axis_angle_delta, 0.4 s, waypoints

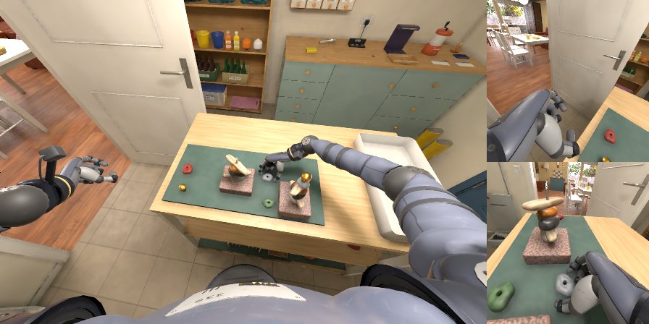R 523 -151 30, -40 30 -87, 60 80 0, 37, tips 15 11 125, 15 82 126, 6 43 74, -10 40 66, -21 39 60. L 454 362 249, 46 -45 -76, -71 -71 0, 24, tips 16 -20 106, 17 -74 108, 6 -43 74, -10 -40 66, -21 -39 60. Base. Head -5 53. Camera 124 -6 684, 60 -5 -80, -9 -100 0

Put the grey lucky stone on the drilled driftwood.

right position: -0.1 0.1 -0.3; rotation: -0.28 -0.07 -0.96 0.7; gripper: 2.9; thumb: 0.0 0.5 0.0; index: 0.0 -0.7 0.0; middle: 0.0 0.0 -0.1; ring: 0.0 0.0 -0.1; little: 0.0 0.0 -0.1
left position: 0.0 0.0 0.0; rotation: -0.10 0.99 -0.12 0.5; gripper: 2.4; thumb: 0.0 0.0 0.1; middle: 0.0 0.0 0.0; ring: 0.0 0.0 0.0; little: 0.0 0.0 0.0
base: 0.0 0.0 0.0
head: 0.1 0.0
